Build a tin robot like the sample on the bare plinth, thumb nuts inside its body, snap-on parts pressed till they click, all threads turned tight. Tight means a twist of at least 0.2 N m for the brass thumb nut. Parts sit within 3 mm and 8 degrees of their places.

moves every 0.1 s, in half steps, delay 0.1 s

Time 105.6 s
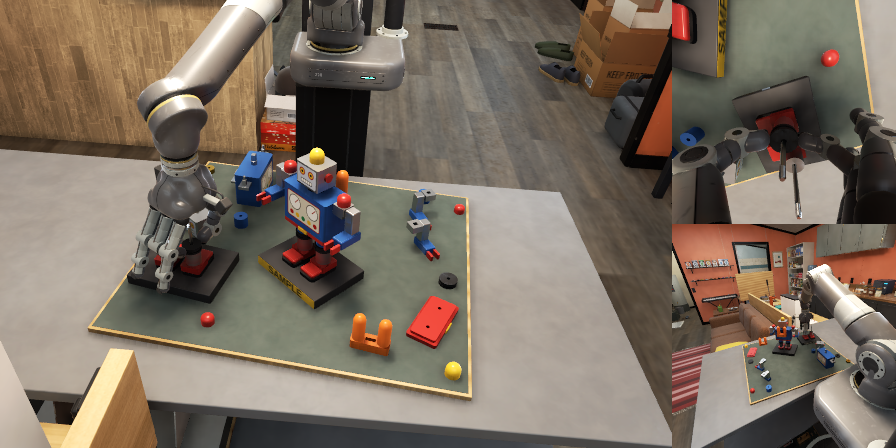C537 R443666447499600502441501419035t500470658i530595676m500528660r470599675e488558525

Ri500520489r500514491
Ri500520488r500516490
Ri500516489r500515489
Ri500511491r500511491
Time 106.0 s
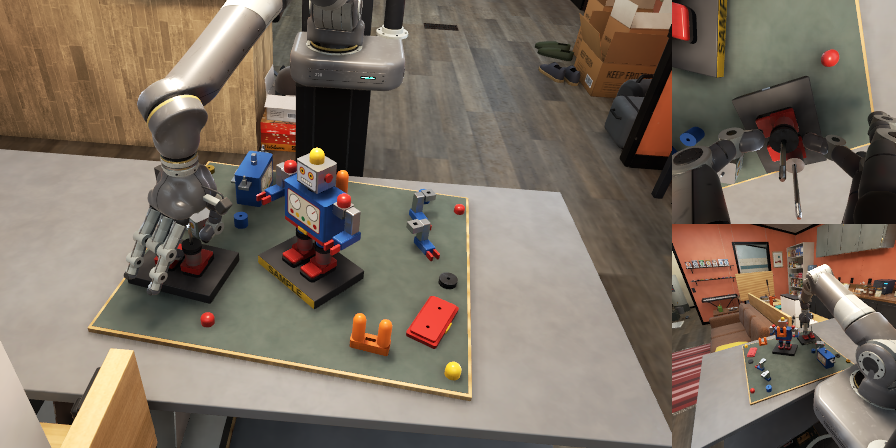C537 R443666447499600502441501419046t500464658i530614665m500534660r470615665e488558525

hold
Ri500504496
hold
hold
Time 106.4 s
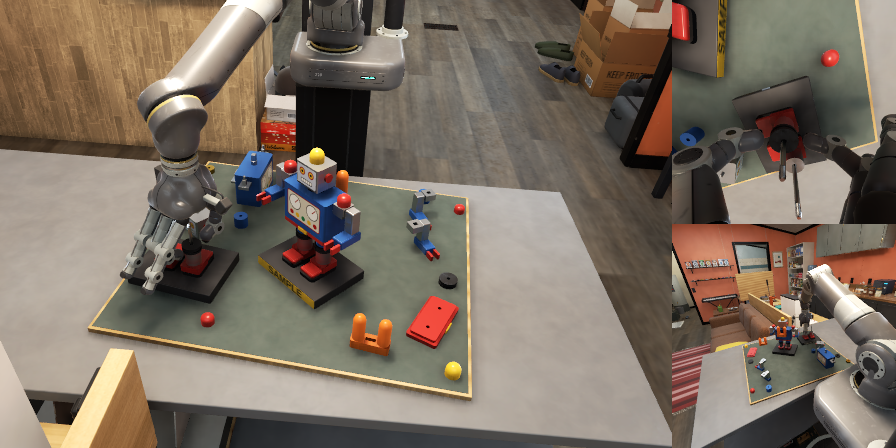C537 R443666447499600502441501419047t500464658i530624658m500534660r470618663e488558525

hold
R500498500
R500486500
R502470500e511490502
R506446499500502500500
R511428494
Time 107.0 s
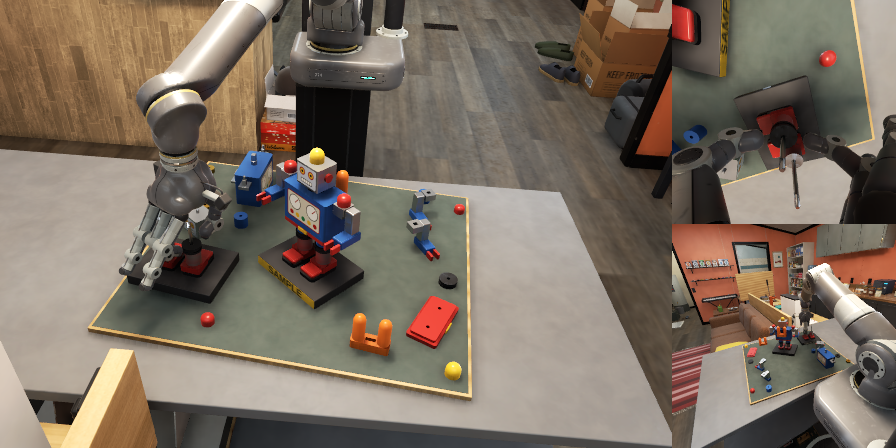C537 R443663447500600502441501420047t500464658i530624657m500534660r470618663e489557525

R526416484500504500500
R546418474502506500500
R569426462502510500500
R582436454500512500500
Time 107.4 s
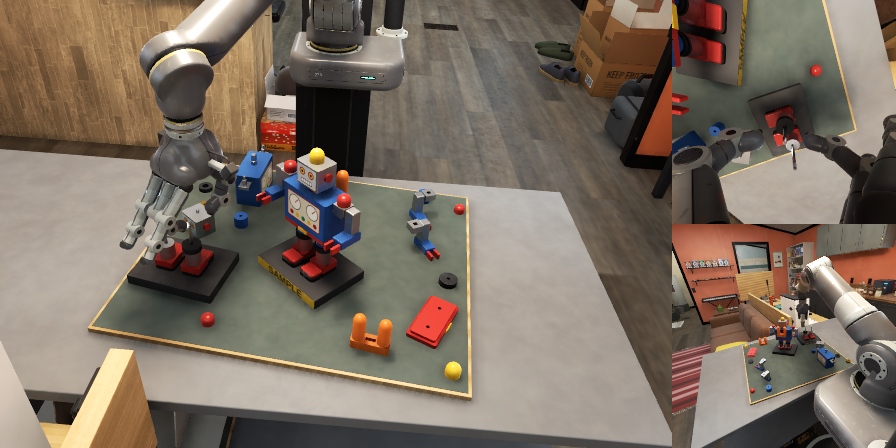C537 R449646444499600501438501421047t500464658i530624657m500534660r470618663e493552527

R589440451500512500500
R591442450502514500500
R589442453502514500500
R584438460500512500500
